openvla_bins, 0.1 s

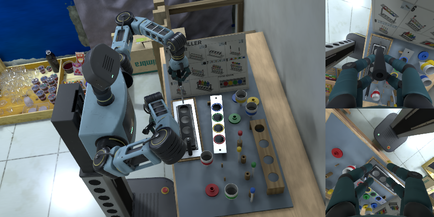R -1 108 1650, 13 60 79, -76 -46 47, 29, tips 18 -23 131, 19 23 131, -19 22 131, -19 -22 131. L 84 -149 1833, 11 62 77, 94 -32 12, 13, tips 18 14 131, 19 -15 131, -19 -5 127, -19 6 128. Base. Camera 1601, -14 -60 -79

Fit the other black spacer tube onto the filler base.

128 128 128 128 128 128 67 128 128 128 128 128 128 128 128 128 128 128 128 128 129 130 128 128 128 0 128 128 128 128 128 128 128 128 128 128 128 128 128 128 128
